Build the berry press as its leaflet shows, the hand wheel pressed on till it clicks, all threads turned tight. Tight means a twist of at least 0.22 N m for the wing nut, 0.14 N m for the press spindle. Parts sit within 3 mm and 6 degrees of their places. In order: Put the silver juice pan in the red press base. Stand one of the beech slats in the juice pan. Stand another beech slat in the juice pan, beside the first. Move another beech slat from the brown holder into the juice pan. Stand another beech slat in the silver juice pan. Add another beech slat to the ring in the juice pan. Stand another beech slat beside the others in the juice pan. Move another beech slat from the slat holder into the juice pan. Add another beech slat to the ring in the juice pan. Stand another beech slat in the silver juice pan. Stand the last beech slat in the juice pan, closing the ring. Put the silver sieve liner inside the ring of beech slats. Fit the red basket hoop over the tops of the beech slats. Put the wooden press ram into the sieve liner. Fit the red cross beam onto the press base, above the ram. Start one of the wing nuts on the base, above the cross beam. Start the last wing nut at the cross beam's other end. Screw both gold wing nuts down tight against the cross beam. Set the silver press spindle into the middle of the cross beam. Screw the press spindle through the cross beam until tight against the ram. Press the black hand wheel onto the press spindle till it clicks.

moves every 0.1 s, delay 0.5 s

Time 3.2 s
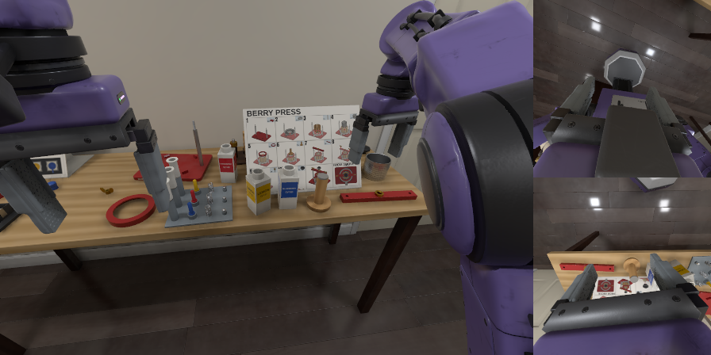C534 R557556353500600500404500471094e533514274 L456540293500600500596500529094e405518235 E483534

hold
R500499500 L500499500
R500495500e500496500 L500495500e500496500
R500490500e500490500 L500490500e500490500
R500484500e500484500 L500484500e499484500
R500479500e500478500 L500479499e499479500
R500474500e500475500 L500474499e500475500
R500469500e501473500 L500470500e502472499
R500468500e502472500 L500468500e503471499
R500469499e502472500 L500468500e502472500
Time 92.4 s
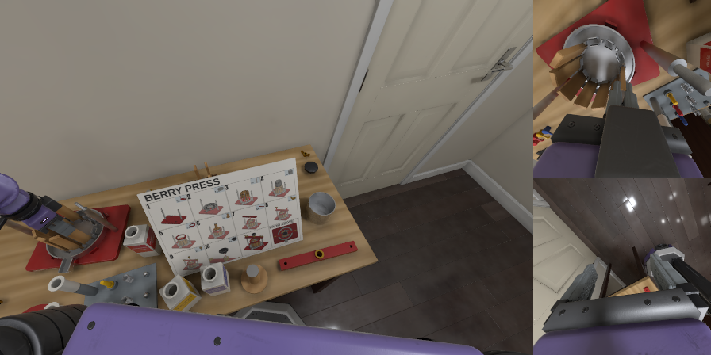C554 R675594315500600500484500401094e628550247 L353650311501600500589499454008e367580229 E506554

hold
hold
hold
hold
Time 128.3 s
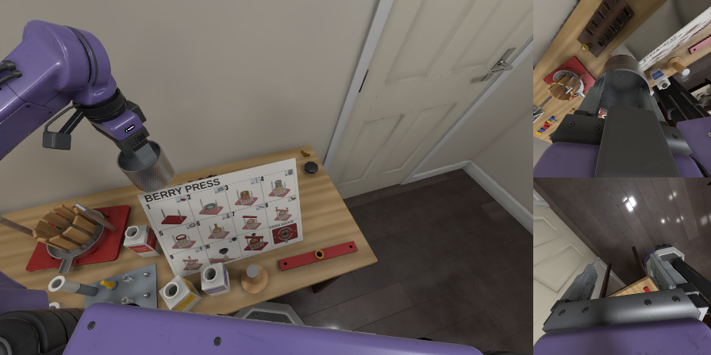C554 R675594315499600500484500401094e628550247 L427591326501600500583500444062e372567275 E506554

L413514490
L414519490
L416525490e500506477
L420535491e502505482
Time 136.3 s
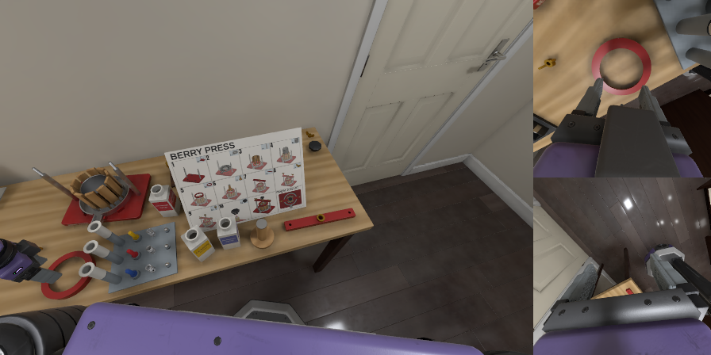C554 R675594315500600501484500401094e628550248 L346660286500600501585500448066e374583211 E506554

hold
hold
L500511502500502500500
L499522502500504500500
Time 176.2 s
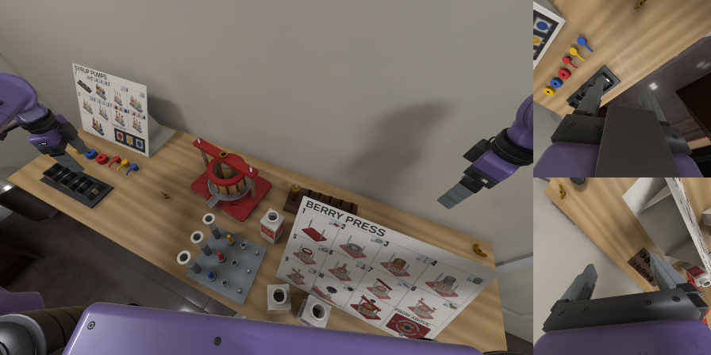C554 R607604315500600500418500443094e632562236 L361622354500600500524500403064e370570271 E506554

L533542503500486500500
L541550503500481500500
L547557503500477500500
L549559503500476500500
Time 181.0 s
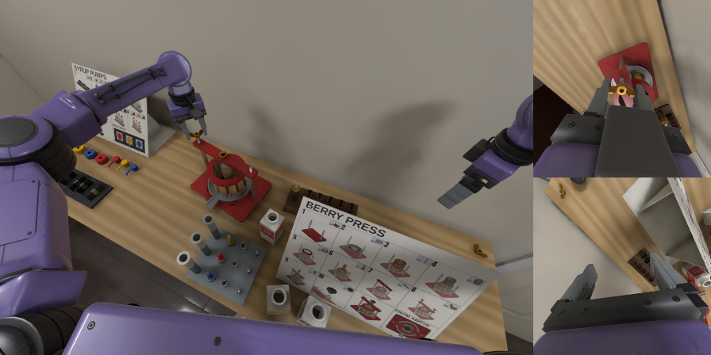C554 R607604315500600500418500443094e632562235 L440624384500600500591500541044e405562308 E506554

L499504500
L499506500
L500507500
L500507500
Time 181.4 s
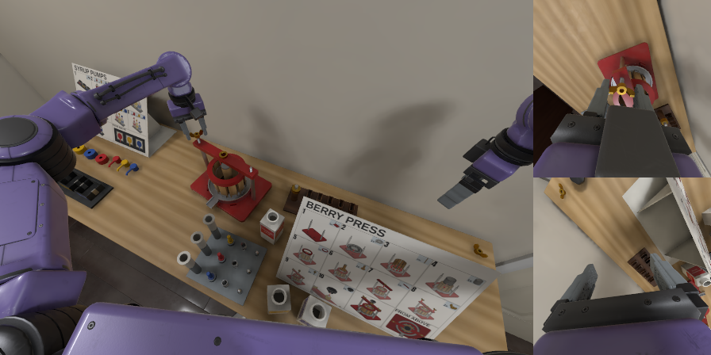C554 R607604315500600500418500443094e632562236 L440625384500600501591500541044e405562308 E506554

L500507500
L500507500
L500507500
L500507500
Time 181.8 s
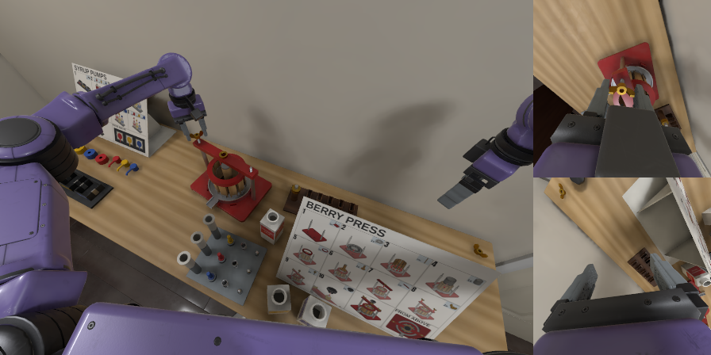C554 R607604315500600500418500443094e632562236 L440626384500600500591500541044e406562308 E506554

L499507500
L500506500
hold
hold
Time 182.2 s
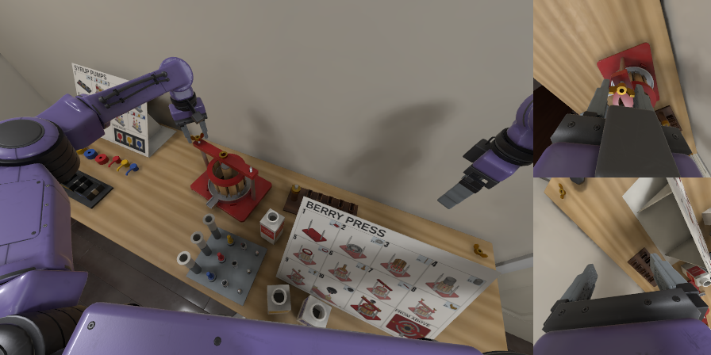C554 R607604315500600500418500443094e632562236 L440628384500600500591500541044e406563308 E506554

L499503500499500500500
hold
hold
hold
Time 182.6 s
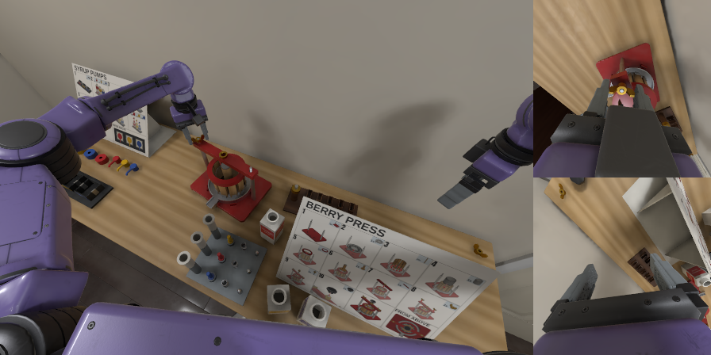C554 R607604315500600500418500443094e632562236 L440630384500600500591500541044e406564309 E506554

R511512499500495500500
R524525497500490500500
R540541494500482500500
R550550492500477500492
R555556491500473500500
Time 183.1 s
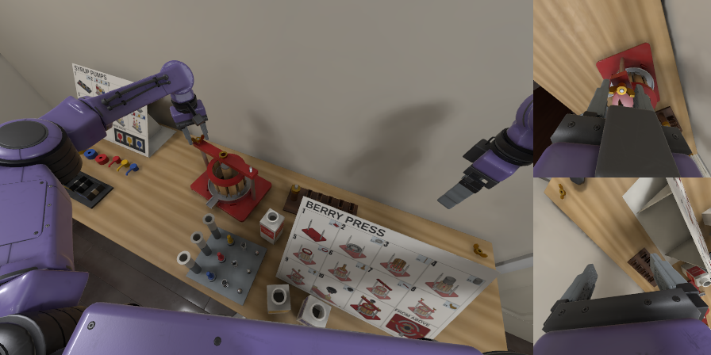C554 R607604315500600500418500443094e632562236 L440630385500600500591500541044e406564309 E506554

R557558491500470499490
R557559491500468499500
R557559491500467499487
R557559490500467499500
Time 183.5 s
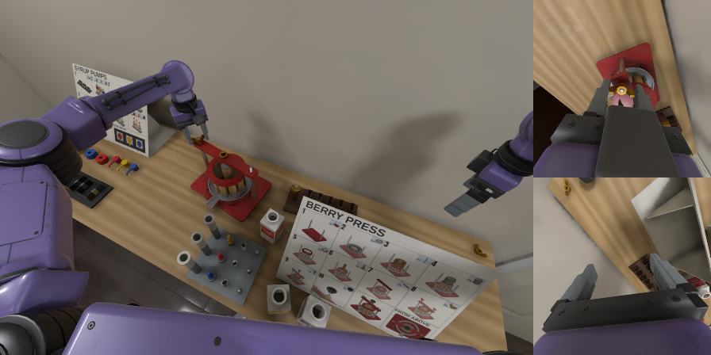C554 R615612313500600500426500433094e633568233 L440630385500600500591500541044e406564309 E506554

R558558491501467499500
R557559491501468500500
R557558490501469500500
R558556490500471499500e501453546
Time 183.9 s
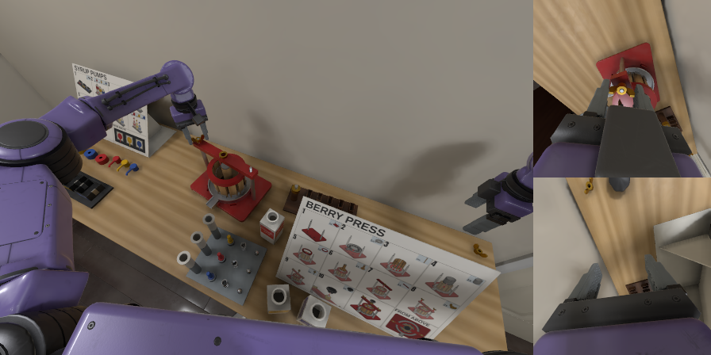C554 R634631310499600500452500412064e632579227 L440630385500600500591500541044e406564309 E506554

R558551491501474498500e496461559
R549544495501478498500e492482558
R538535499502483498500e492502545
R523522501e494507527
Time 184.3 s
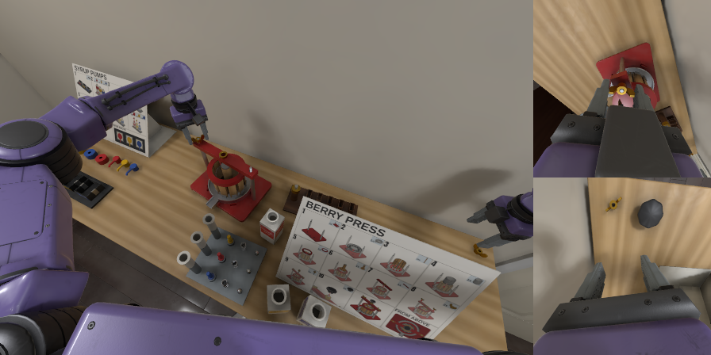C554 R652651307498600500488499401064e632580227 L440630385500600500591500541044e406564309 E506554

R512511502501495499500
hold
hold
R499500501
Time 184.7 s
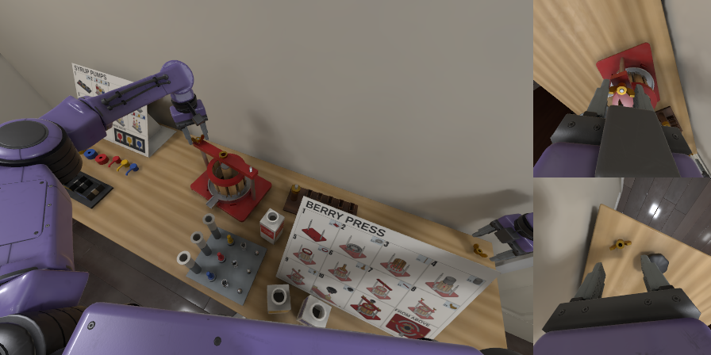C554 R670668303499600499516499401064e631567243 L440630384500600499591500541044e406564309 E506554

hold
hold
R499508501500500499500
R498516501500499499500
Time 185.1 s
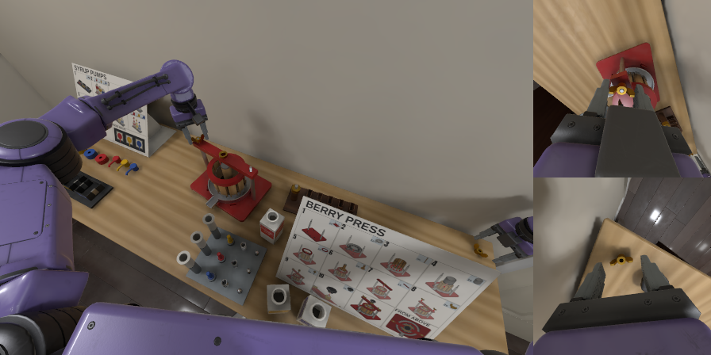C554 R674672303499600500523500403064e630569251 L440630385500600499591500541044e406564309 E506554

R498520502
R498519502
R499513501
R499507500501500500460
R500502500500500500460
R500500500500500500460
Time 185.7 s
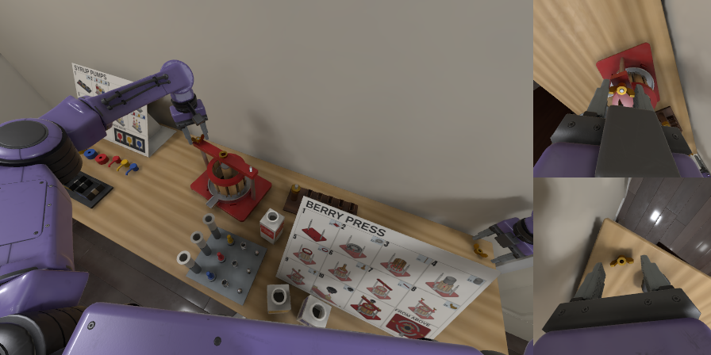C554 R674674304500600500523500403064e630570252 L440630385500600499591500541044e406564309 E506554

R500500501500500500490
R499497501500500500490
R496483501500499500490
R489467502500497500500
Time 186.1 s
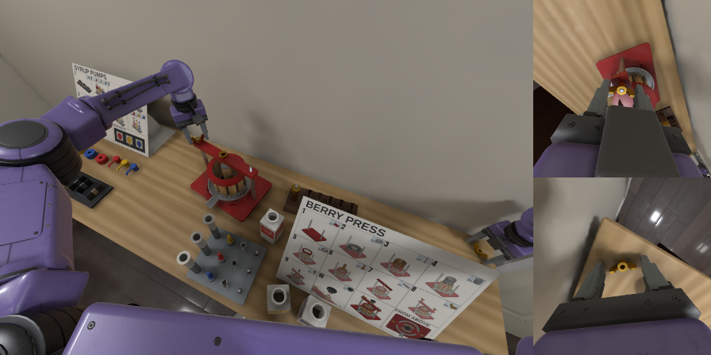C554 R674679304500600500524500403049e629573255 L440630385500600499591500541044e406564309 E506554

R473453507500493500500e510480458
R455448511500488500500e510491449
R440452516500484500500e508505451
R430459519500481500500
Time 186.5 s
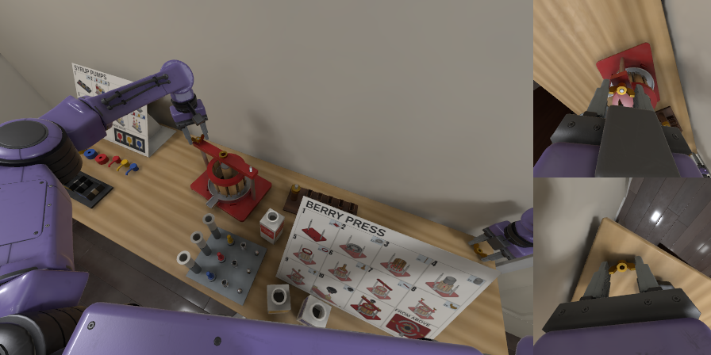C554 R674679304500600500524500403044e629573255 L440630385500600499591500541044e406564309 E506554

R425468521499480500500
R422474521499479500500
R421478520499479500500
R419481520500478500500
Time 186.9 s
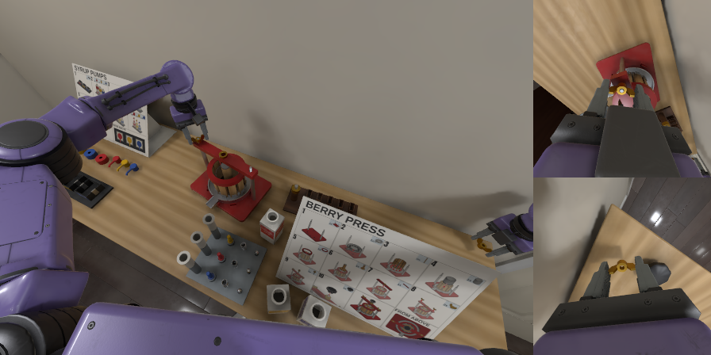C554 R667667305500600501530501405044e631567244 L440630385500600499591500541044e406564309 E506554

R419482520500478501500
R418483520500477501500
R418483520500477501500
R417483520500476501500
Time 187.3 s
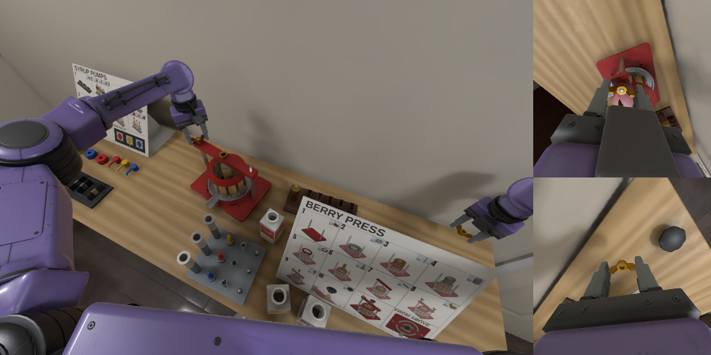C554 R644655312501600501550500413044e632569235 L440630385500600500591500541044e406564309 E506554

R418484520499476501500e475471548
R418484521499476501500e471474549
R417484521499476501500e468479549
R417483521500476501500e464482548
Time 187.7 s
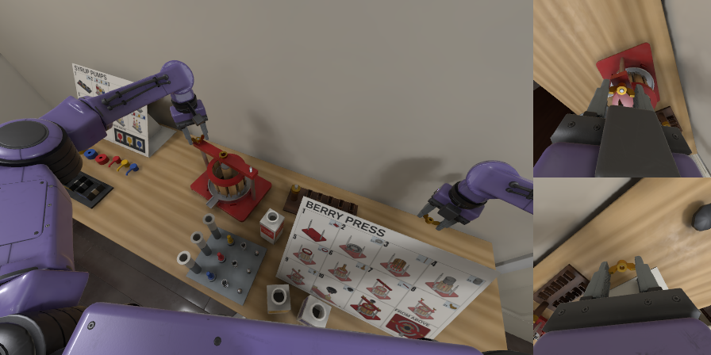C554 R618649319501600501570500428044e630559243 L440630385500600499591500541044e406564309 E506554

R416484520500476501500e461485546
R417484520500476501500e458489545
R417484520500476501500
R417483521500476501500
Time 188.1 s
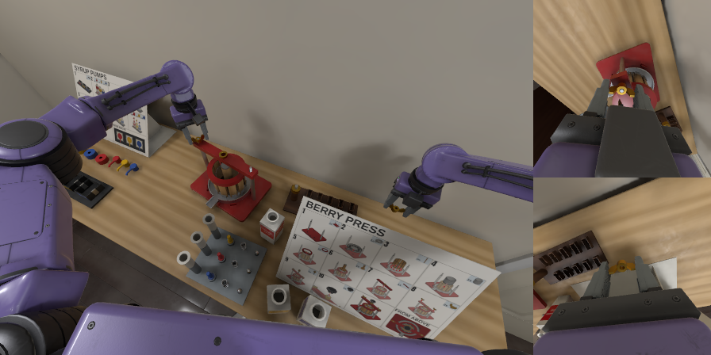C554 R592643325501600500586499449044e623548259 L440630385500600499591500541044e406564309 E506554

R417484520500477501500
R417484520500477501500
R417484520500478501500e445506533
R416484520500478501500
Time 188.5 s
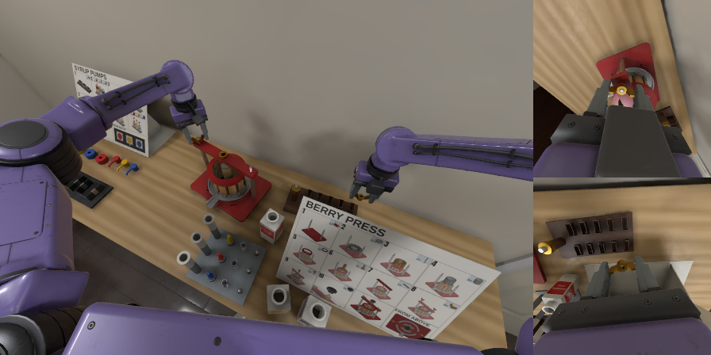C554 R565637332501600501597499475044e610542274 L440630385500600499591500541044e406564309 E506554

R416484520499479501500
R416485520499479501500
R417487520500480501500
R420490519500482501500
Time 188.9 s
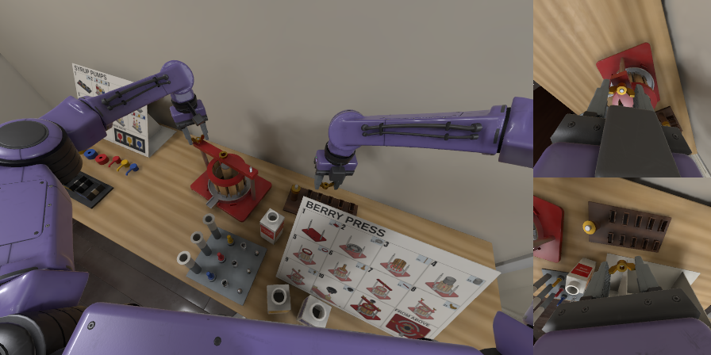C554 R539632339501600501600499501044e593540287 L440630384500600499591500541044e406564309 E506554

R432496516500485501500e441525509
R447501512500489501500e455527506
R467504507500493501500e474521503
hold
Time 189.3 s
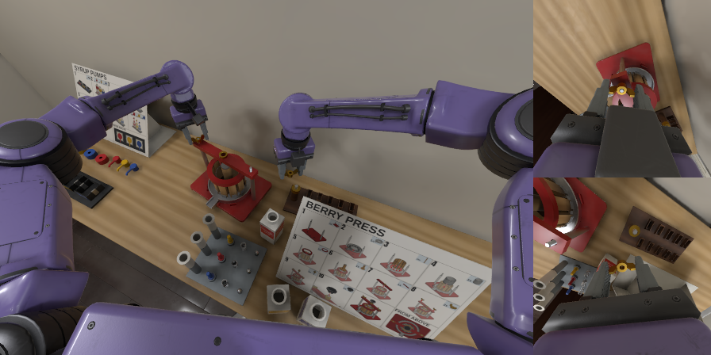C554 R513626346501600500597499525044e573543296 L440630384500600499591500541044e406564309 E506554

hold
hold
hold
hold
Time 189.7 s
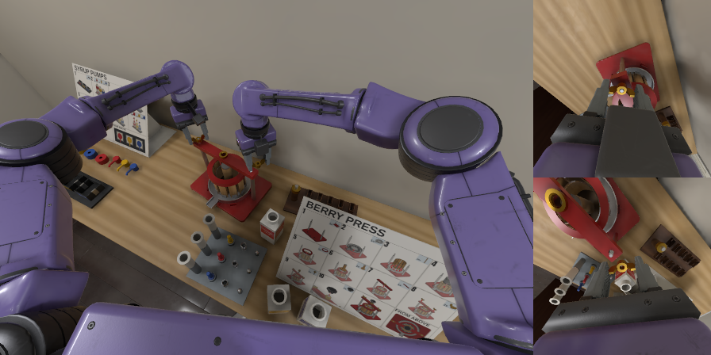C554 R490624352501600500591499542044e553550300 L440630384501600499591500541044e407564309 E506554

hold
R499501501
hold
hold
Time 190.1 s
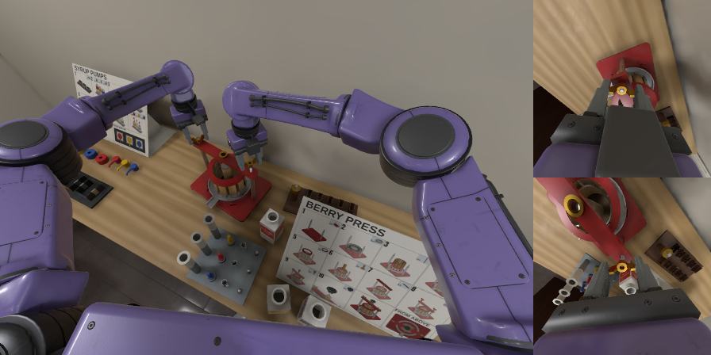C554 R486624353500600500590500544044e550553301 L440630385501600499591500541044e406564309 E506554

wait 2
R500502500
R501503500
R501505501
R501506501
R500508501
R499508500
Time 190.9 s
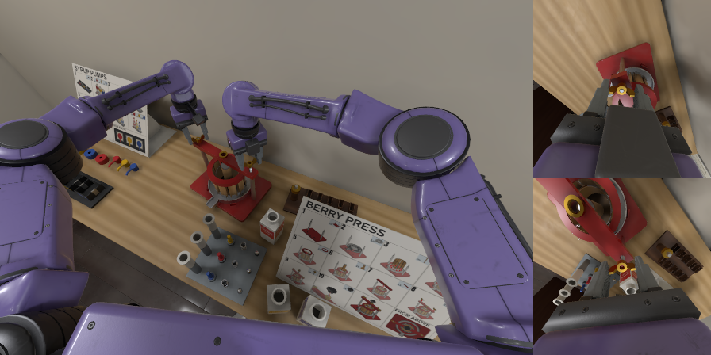C554 R486625353500600500590500544044e550553301 L440630385500600499591500541044e406564309 E506554

R499508500
R500508500
R499508500
R499508500
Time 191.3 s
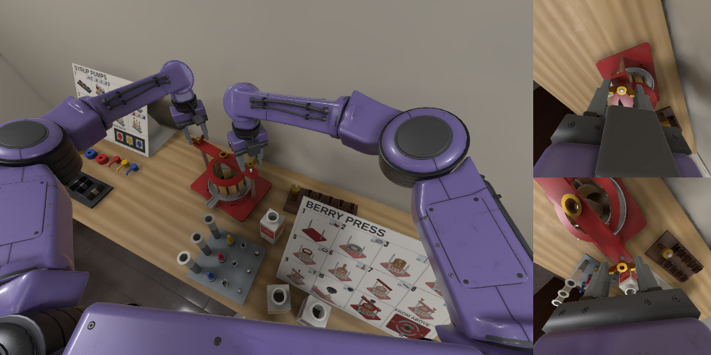C554 R486626353500600500590500545044e550554301 L440630385500600499591500541044e406564309 E506554

R499506500
R499504500
hold
hold
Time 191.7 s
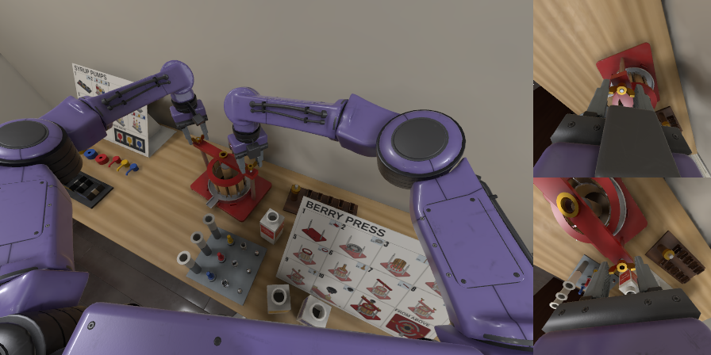C554 R486628353500600500590500544044e550555301 L440630385500600499591500541044e406564309 E506554

R500500501500500500500 L500501501500500500500
hold
hold
hold
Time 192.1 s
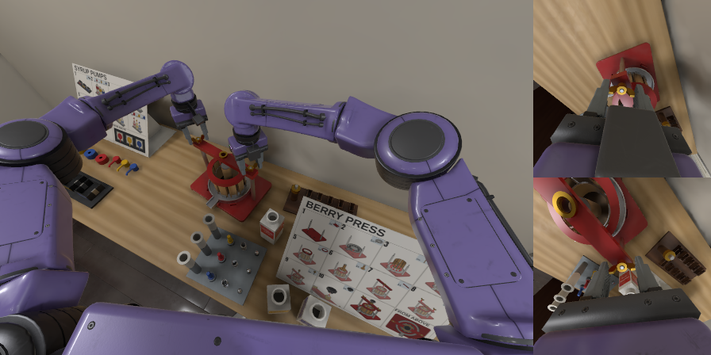C554 R486630353501600501590499544044e550556301 L440630385501600499591500541044e406564309 E506554

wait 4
R499501500500516501500 L500501500500516500500
R499502500500534501500 L499502500500534500500
R499502500500553501500 L499502500500553500500e497509499
R499502500499563501500 L499502500500564500500
R499502500499570501500 L499502500500570500500
R499502500500572501500 L499502500500572499500e498512501
R500502500500573501500 L499502500500573499500
R500502500500573500500e489488493 L499501500500573499500
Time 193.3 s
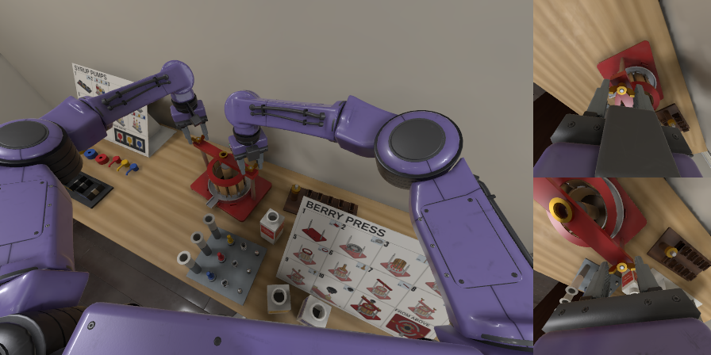C554 R486630353500600501595499531044e549554301 L440630385500600500596500528044e406564309 E506554

R500502500500574500500 L499501500500574499500
R500501500500574500500e492493495 L499501500500573499500e499512500
R500501500500573500500e495496497 L499501500500573500500
R500501500500573500500e498498499 L499501500500573500500
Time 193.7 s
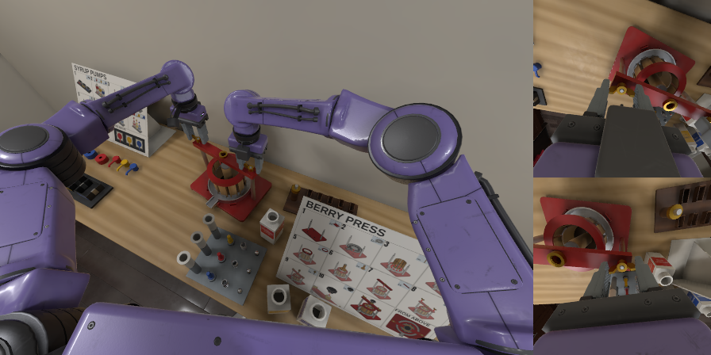C554 R486630353500600500591500458044e545550299 L440630384500600500589500455044e406567309 E506554

R500501500500573500500e499498499 L499501500500573500500
R500501500500573500500e500500500 L499500500500573500500
R500501500500573500500e501501501 L499500500500573500500
R500501500500573500500e501501501 L499500501500573500500
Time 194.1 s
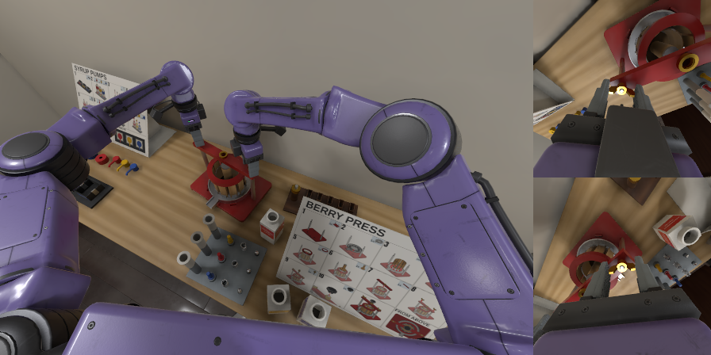C554 R486630353500600500529500404044e541546297 L440630384500600500526500403044e405570308 E506554

R500500500500573500500e501501501 L499500501500573499500
R500500500500572500500e501501501 L499500501500572499500
R500500500500566500500 L499499501500566499500
R499500500500555500510e500500500 L499499501500555499510
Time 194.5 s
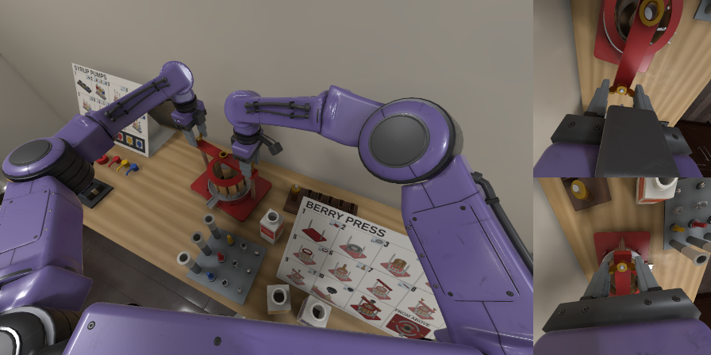C554 R486630353500600500449500414044e541546296 L440630384500600500446500416044e405574308 E506554

R499500500500525500500 L499499501500525500500
R499499500500493500500 L501500500500493500500
R501499500500461500500 L501499500500461500500e500497501
R501498500500442500500 L501498500500442500500
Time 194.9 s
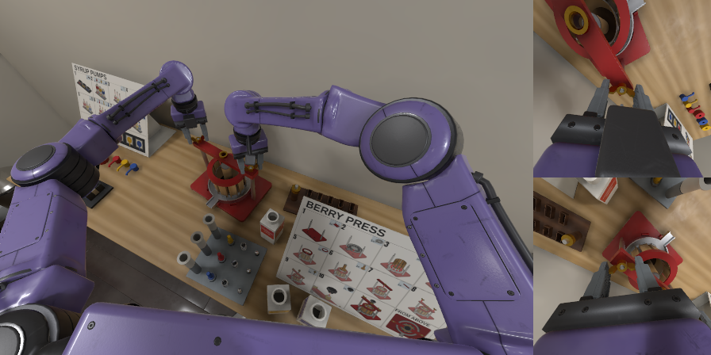C554 R486630353500600500402500480044e541546296 L440630384500600499401500484044e405577308 E506554

R501499500500432500500e514513508 L501498500500432500500
R500499499500428500500 L500499500500428501500
R500499500500427500500 L500499499500427501500e498492499
R500498500500427500500 L500498500500427501500
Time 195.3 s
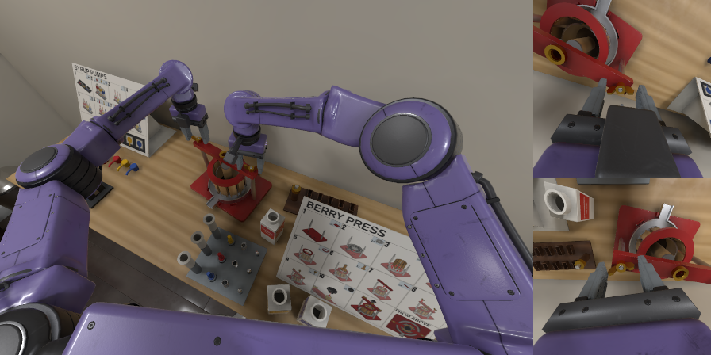C554 R486630353500600500402500520054e542546296 L440630384500600499403500523054e406578308 E506554

R500499500500427500500e511518507 L500498499500427501500
R500498500500428500500 L500498500500427501500e500491500
R501499500500428500500 L500499500500427500500
R501499500501427500500 L500498500500427500500
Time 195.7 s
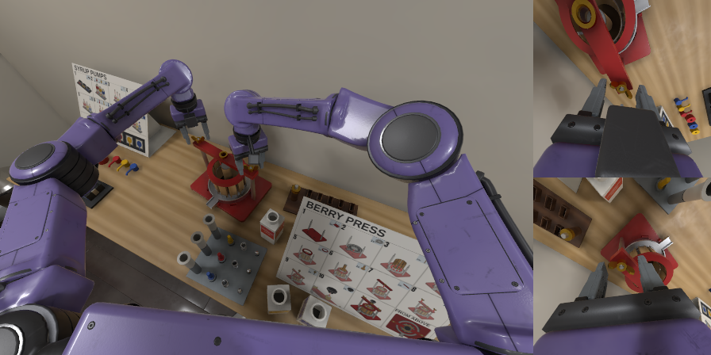C554 R486630353500600500412500452054e546550299 L440630384500600499411500455054e405576308 E506554

R501499500501427500500e508515504 L500498500500427500500e500490501
R500499500500427500500 L500498500500427501500
R500498500500427500500 L501498500499427501500
R500498500500427500500e505517503 L500498500499427500500e502490500
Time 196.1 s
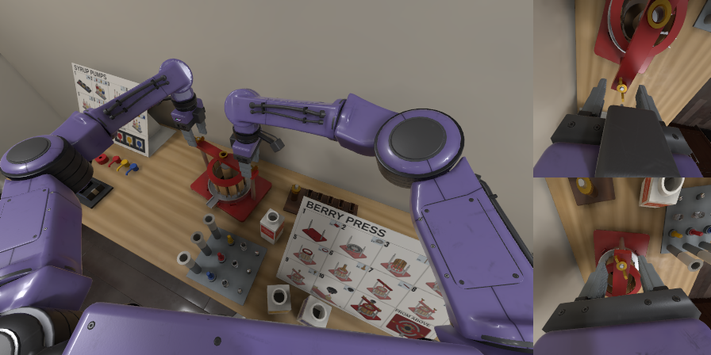C554 R486629352500600500478500403054e550555301 L440629384500600499474499404054e405572308 E506554

R500499500500427500500 L500498500500427500500
R500499500500428500500 L500499499500427500500e500490499
R500499500500428500500 L500498499500427501500
R500499499500429500500e504516501 L500498500500429501500e503490500
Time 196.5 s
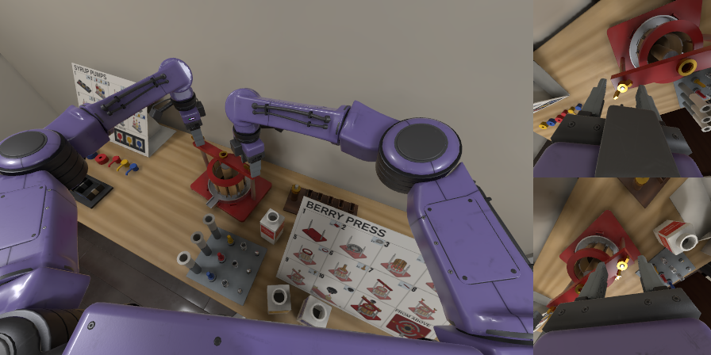C554 R486629352500600500557500418054e552560302 L440628384500600500554500416054e405569308 E506554

R500499499500437500500 L500498500500438501500
R500499500500453501460 L500499500500454500460
R500499501500492500460 L500500500500492500460
R500500500500530500460e501495500 L500500500500530499460e498506499
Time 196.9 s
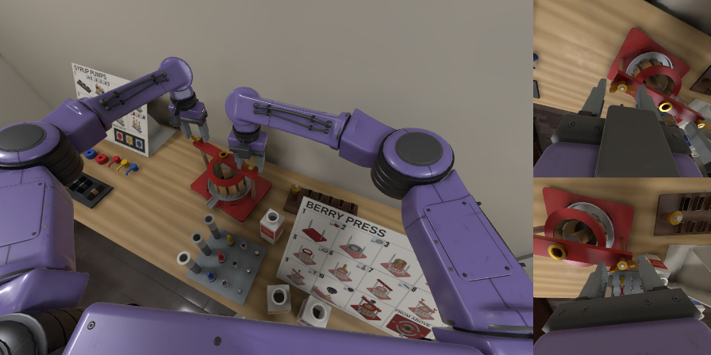C554 R486628353500600500599500487054e553565303 L440628384500600499599500484054e406565308 E506554

R500500499500559500500 L501500500500558499500
R500500499500570500500 L500500499500570499500e496513500
R500500499500573500500e499484498 L500500499500573500500
R500499499500573500500 L500500499500573500500
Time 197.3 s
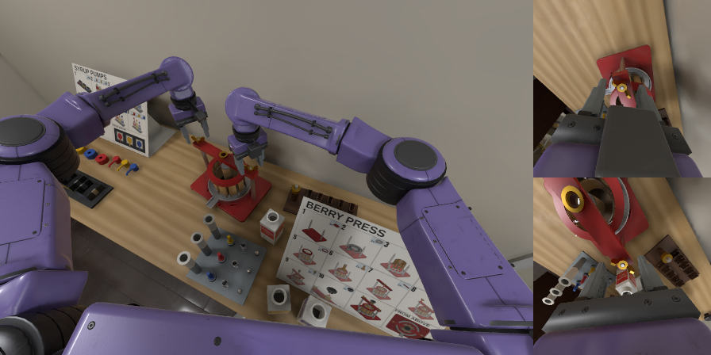C554 R486628352500600500582500557053e554570303 L440628384500600499584500554053e407562308 E506554

R500499499500573500500e495485499 L500500499500573499500
R500499500500573500500 L499500500500573499500
R500499500500573500500 L499500500500573499500e499512501
R500500500500573499500e493484496 L499500500501573500500
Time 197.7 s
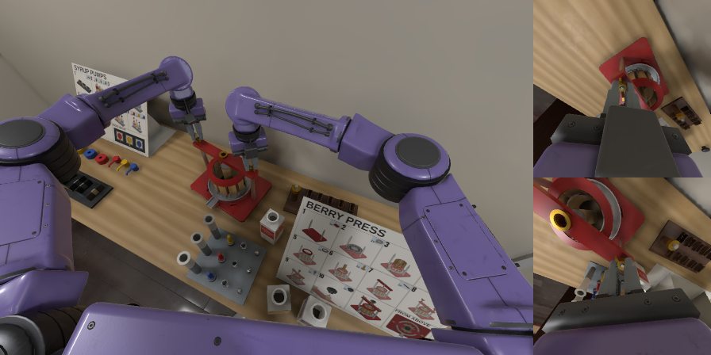C554 R486628352500600500599500515013e554567303 L440628384501600499599500511013e406564308 E506554

R499500500500573499500 L499500500501573500500
R499500500500573500500 L499500500501573499500
R499500500500573500500e492484494 L499500500500573499500e499511500
R500500500500570500500 L499500500500569500500
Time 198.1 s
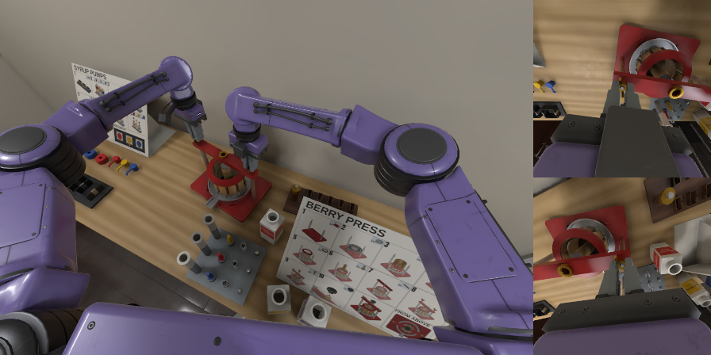C554 R486628352500600500577500436013e553561302 L440628384501600499575499434013e405567308 E506554

R500500500500550500500 L500500500500550500500
R500500500500527500500 L500500500500528500500
hold
R500499500500502500500
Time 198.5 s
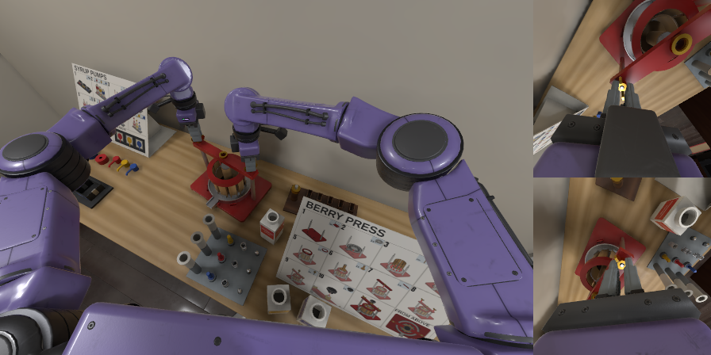C554 R486628353500600500505500400013e550556301 L440628384500600500501500400013e405571308 E506554

hold
hold
R500499500500477500540 L500500500500477500540
R500499499500454500500e508512505 L500500500500453501540e500496500
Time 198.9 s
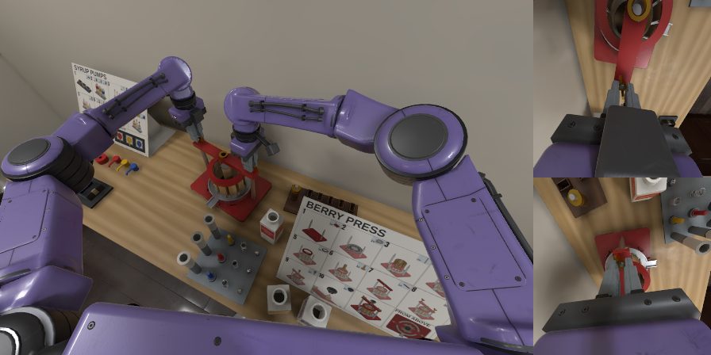C554 R486628353500600500444500417013e548551300 L440628384500600499442499419013e405573308 E506554

R501500499500434500500 L500500500500434501523
R501501500500429500500 L501500500500428501500
R501501500500427500500e508518505 L501500500500427501500e499491501
R500500500500427500500 L501499500500427500500
